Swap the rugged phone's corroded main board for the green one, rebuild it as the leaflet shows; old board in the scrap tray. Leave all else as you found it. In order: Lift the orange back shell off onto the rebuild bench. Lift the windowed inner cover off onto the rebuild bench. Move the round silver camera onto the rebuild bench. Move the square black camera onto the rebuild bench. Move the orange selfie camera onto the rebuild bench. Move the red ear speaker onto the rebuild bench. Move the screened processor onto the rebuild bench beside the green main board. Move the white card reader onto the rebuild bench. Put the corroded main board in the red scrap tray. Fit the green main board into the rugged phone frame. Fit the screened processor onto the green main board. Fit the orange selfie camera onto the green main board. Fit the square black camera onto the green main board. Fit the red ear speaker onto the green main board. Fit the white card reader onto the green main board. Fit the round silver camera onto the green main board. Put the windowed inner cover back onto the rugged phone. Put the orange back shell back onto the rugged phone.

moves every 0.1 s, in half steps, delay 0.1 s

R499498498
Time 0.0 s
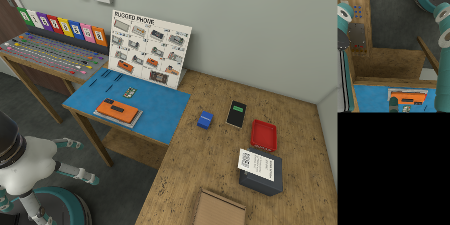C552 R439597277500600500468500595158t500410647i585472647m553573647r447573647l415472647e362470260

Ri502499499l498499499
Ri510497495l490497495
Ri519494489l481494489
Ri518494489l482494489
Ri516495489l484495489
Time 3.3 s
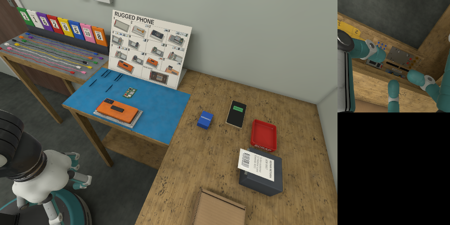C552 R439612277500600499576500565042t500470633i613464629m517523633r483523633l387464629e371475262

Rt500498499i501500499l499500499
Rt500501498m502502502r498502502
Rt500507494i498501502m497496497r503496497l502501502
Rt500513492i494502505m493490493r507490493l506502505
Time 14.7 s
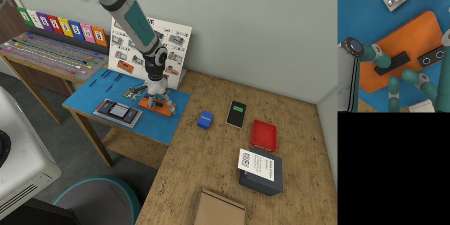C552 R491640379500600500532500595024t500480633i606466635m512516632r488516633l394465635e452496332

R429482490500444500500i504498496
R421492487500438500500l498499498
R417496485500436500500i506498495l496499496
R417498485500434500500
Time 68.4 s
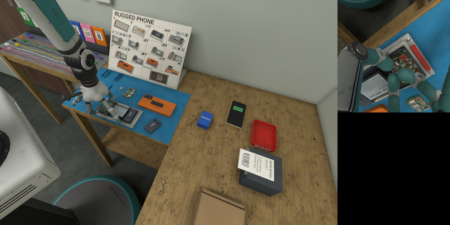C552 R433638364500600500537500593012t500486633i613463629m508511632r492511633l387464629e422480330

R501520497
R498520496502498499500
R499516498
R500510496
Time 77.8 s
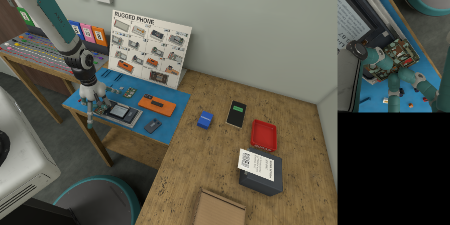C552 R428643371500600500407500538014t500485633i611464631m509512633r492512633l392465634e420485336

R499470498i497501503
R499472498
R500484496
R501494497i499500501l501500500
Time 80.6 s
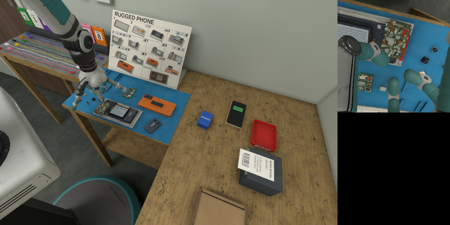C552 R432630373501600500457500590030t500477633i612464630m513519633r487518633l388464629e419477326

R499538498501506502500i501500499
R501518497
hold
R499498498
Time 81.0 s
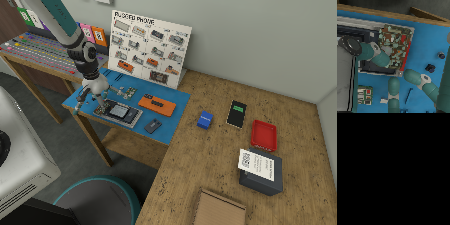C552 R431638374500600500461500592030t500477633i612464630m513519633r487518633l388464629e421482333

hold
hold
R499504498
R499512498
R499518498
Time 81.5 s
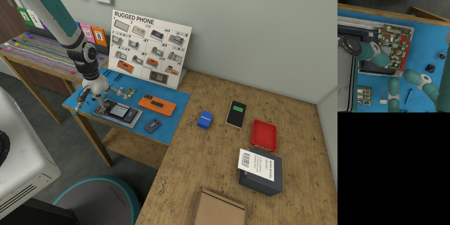C552 R431639374500600500461500592030t500477633i611464631m513519633r487518633l388464629e421482334

R501522497i502499498
R501518497
R501512497
R499506498i501500499
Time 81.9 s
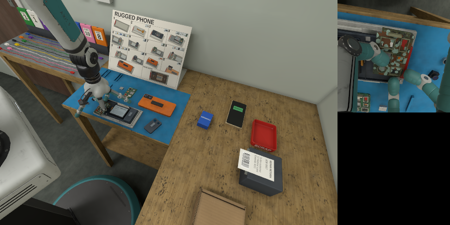C552 R431643374500600500461500592030t500477633i612463630m513519633r487518633l388464629e422485337

hold
hold
Rm500499500
Rt500504500m498496500r503497500
Rt500505500m497496500r503496500
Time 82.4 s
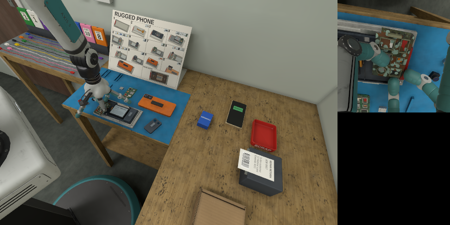C552 R431644374500600500460500592030t500477632i611464631m513519633r487518632l388464629e422486338

Rm497496500
Rt500500499m499499499r500499500
R501500497t500501498i499500500m498498497r501499498l503501503
Ri498501502l506502505
R501494497i497501502
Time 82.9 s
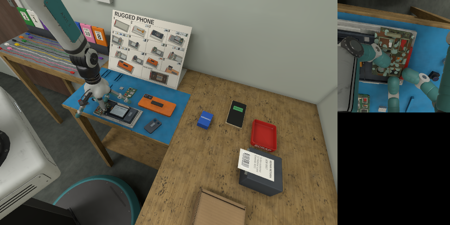C552 R431643374500600500460500592025t500479632i611464631m512516633r488516633l388464630e422486338

R501486497i499500501l506502505
R501474497i499500501m499499499l505502504
R501466497i497501503
R499474498i498501501l503501502
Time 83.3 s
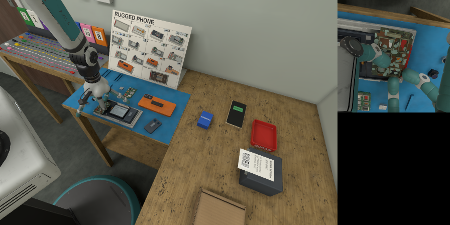C552 R431641374500600500461500592025t500479632i608465634m512516633r488516632l395466636e421484336

R499488498
hold
Ri497501502l501500501
R501498497
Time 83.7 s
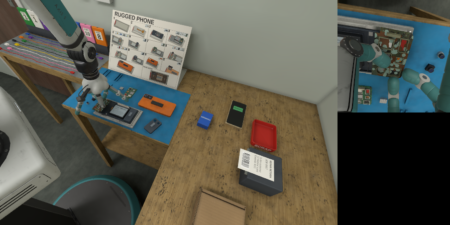C552 R431638374500600500460500592025t500479632i605466635m512516633r488516632l398467638e421482333

R501488497
R501474497
R503454496
R507434496500502500500
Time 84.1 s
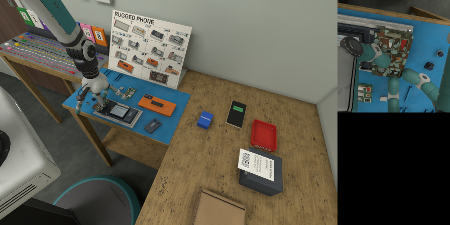C552 R431636374500600500461500592025t500479632i603467637m512516633r488516632l398467638e420481332

R528436492501508497500
R552456486503514496500
R583478481504522495500
R608492477505528493500
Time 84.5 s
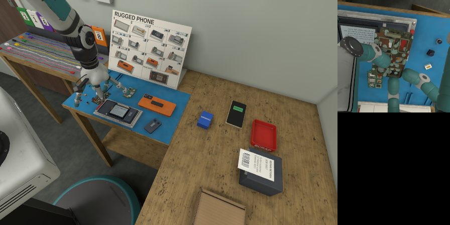C552 R437624373501600501466499594025t500479632i602467638m512516633r488516632l398467638e420474322

R623498476507530492500
R626498474507532492500
R626498472507532492500
R626500474509532491500
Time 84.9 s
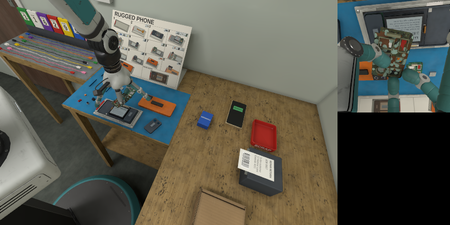C552 R462623368506600505486496599025t500479632i602467638m512516633r488516632l398467638e429474318

R628500473509532491500
R628498473509534491500
R628498473510534493500
R628498473510532493500
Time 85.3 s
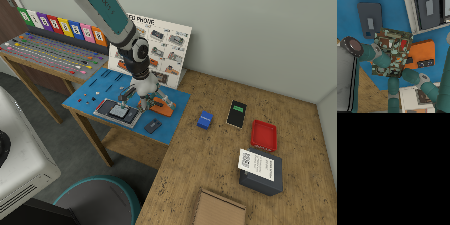C552 R489623363513599508510490599025t500479632i602467638m512516633r488516632l398467638e440477315

R628500473512532493500
R626500474512532493500
R626500474512532493500
R626498474512532493500
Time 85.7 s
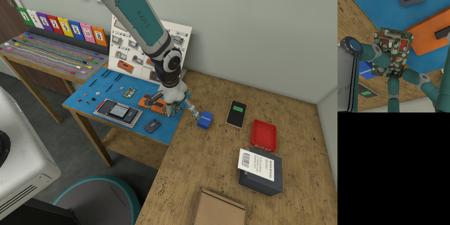C552 R513623358518598512530483594025t500479632i602467638m512516633r488516632l398467638e452482312

R626498472513532495500
R626498472513532495500
R626498474513530495500
R626498474513530495500
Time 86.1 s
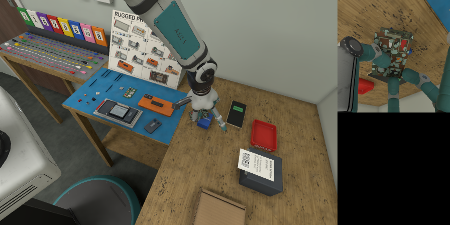C552 R543623352525595516552472581025t500479632i602467638m512516633r488516632l398467638e464490309

R626498474515530494500
R624498473516530496500
R624498473516530496500
R625498475516530496500
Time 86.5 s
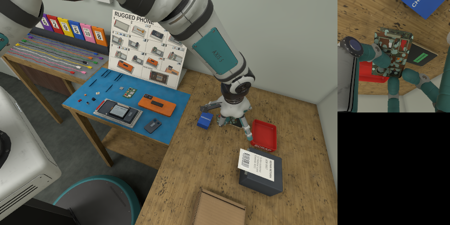C552 R570623346532593520568463564025t500479632i602467638m512516633r488516632l398467638e475502305

R621498477517530498500
R615498478517528498500
R604502479516524496500
R590508482514520497500
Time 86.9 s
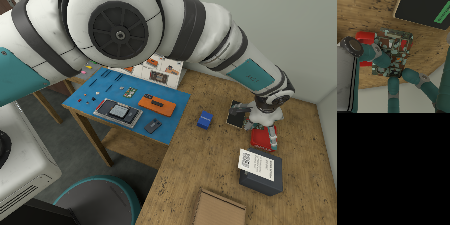C552 R597623341537590523579456543025t500479632i602467638m512516633r488516632l398467638e486520302

R565518486510516497500
R538532491505510497500
R517534498504504498500
R504524500
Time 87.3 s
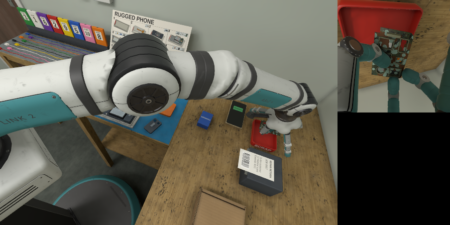C552 R611626338540588525583453531025t500479632i602467638m512516633r488516632l398467638e492540300

R498510501
Rt500502499r502500500
hold
R497498499
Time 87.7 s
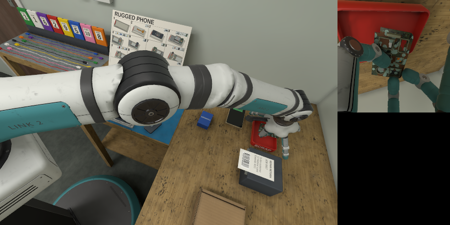C552 R613631338541588526583453530025t500479632i602467638m512516633r488516632l398467638e492545299

R497498499
R498502501
R497510504
R497522506
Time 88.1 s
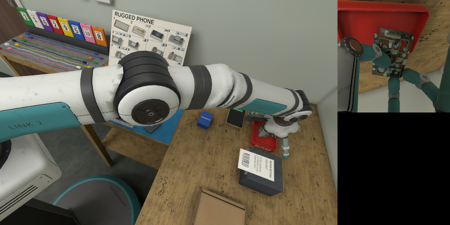C552 R613632338541587526583452530025t500480632i602467638m513517633r488517633l398467638e492546300

R497530506
R497530506
R497520504501500497500
R497508499
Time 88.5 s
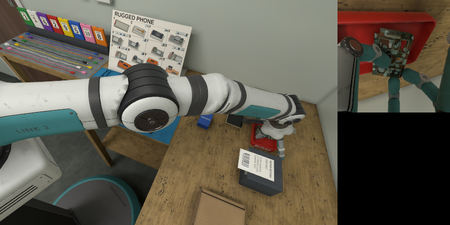C552 R613638340541588526583453530025t500480632i602467638m513517633r488517633l398467638e492552300

R497500499
hold
R496498500
hold
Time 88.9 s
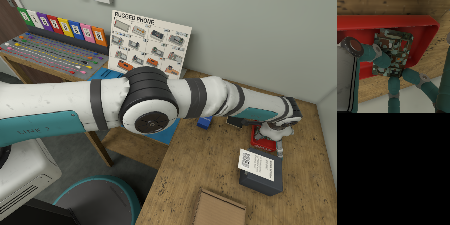C552 R613639340542587526582452529025t500480632i602467638m513517633r488517633l398467638e492553300

hold
Rt500501499r500499499
Rt500501500m500499500r500499500
Rt500499500m500501500r500501500
Rm501501500r499501500
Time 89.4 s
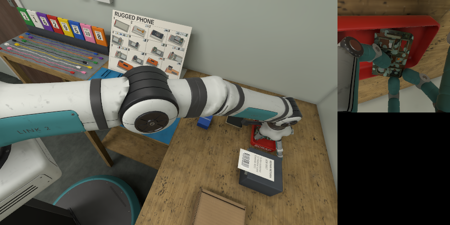C552 R613639340542587526582452529025t500479632i602467638m513517633r488517632l398467638e492553300

Rt500498500m501502500r499502500
Rt500498500i503499498r498502500l496499497
Ri507498495l493498494
Ri508497494l491497493
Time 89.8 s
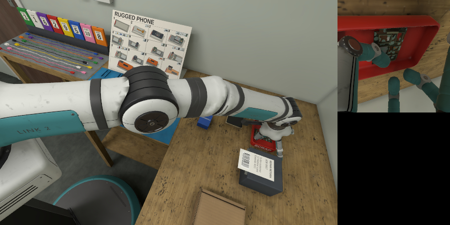C552 R613639340542587526582452529028t500478632i602467638m513518633r487518632l398467638e492553300

R497490499i507498494l493497494
R497478499i504498496l495498496
R494460501i502499498l498499498
R488442502498498501500l498499498
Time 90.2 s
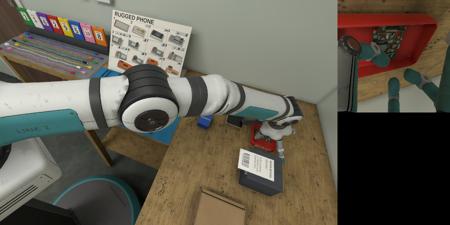C552 R613639340542587526582452529030t500477632i610464631m514518633r486519633l389464631e492551300

R472434510496494500500i504499496l498500498
R446444522491488500500i502499498l499500499
R419456531488482502500
R399472540484476504500i502499498l498499498
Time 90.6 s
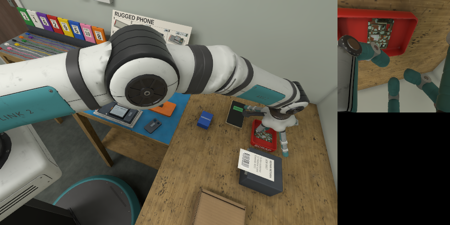C552 R607626342541588525581453535030t500477632i611464631m514519633r486519633l389464631e490533302

R383486548483472502500i501500499
R375496550483470502500
R374498548482470505500l499500499
R376498548482470505500
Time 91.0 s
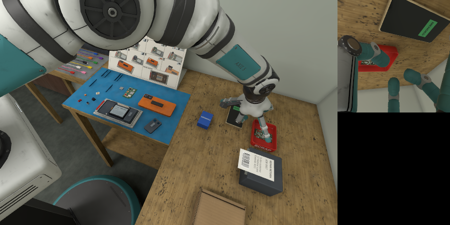C552 R584623352535591522573459555030t500477632i612463630m514519633r486519633l387463629e481512307

R377500549482470505500
R375498550485468506500
R375498550485468506500l498499498
R377498549485470506500
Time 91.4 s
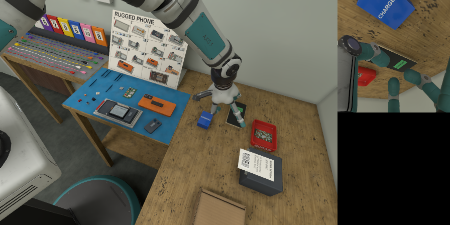C552 R558623363528594517559469574030t500477632i612463629m514519633r486519633l389464631e470500314

R377500549485470506500
R377498549486468507500l499500499
R377498549489468508500
R379498548489468508500
